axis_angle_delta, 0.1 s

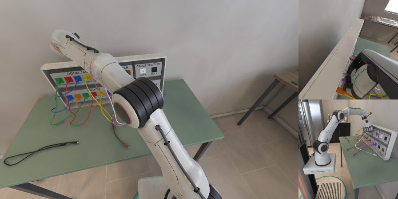R 672 361 227, 35 24 -91, 13 -97 -21, 0, tips 23 54 154, 26 78 157, 9 64 89, -15 62 79, -31 59 72. Base. Camera 22 150 660, 71 -7 -70, -10 -100 0

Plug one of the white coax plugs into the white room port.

position: 0.5 0.1 0.3; rotation: -0.03 -0.99 0.12 0.2; gripper: 0.0; thumb: 0.7 2.5 -1.4; index: 0.6 -2.4 -1.7; middle: 0.0 0.0 0.0; ring: 0.0 0.0 -0.1; little: 0.1 0.0 0.0
base: 0.0 0.0 0.0
